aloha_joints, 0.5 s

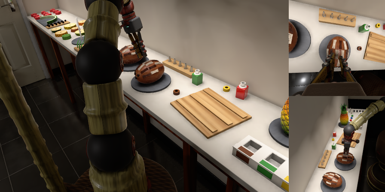R joints -18 19 33 53 -13 78 50, 692 144 1019, 1 -24 -97, -48 -85 20, 17. Torso joints 119. Base. Camera -354 -273 1510, 77 32 -55, 32 -94 -11
[-0.306, 0.333, 0.582, 0.931, -0.234, 1.360, 0.865, 0.13, 0.119, 0.000, 0.000, 0.000]

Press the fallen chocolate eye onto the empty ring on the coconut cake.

[-0.123, 0.584, 0.432, 0.730, 0.079, 1.566, 0.708, 0.13, 0.119, 0.000, 0.000, 0.000]
